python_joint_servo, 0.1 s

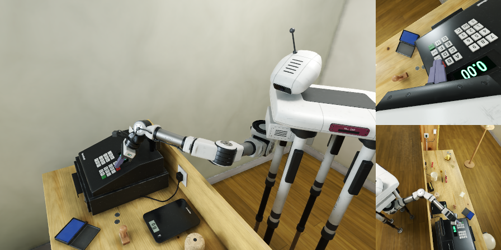R joints -65 108 90 74 95 68 -40, 886 325 204, 49 26 -83, 45 -89 -1, 0. Torso joints 659. Camera 389 1111 925, 19 -85 -49, -97 -24 4
arm.servo_j([-1.134, 1.879, 1.570, 1.295, 1.650, 1.192, -0.697])
arm.gripper.move(0.000)
torso.move(0.659)

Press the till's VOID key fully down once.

arm.servo_j([-1.136, 1.866, 1.581, 1.310, 1.666, 1.174, -0.712])
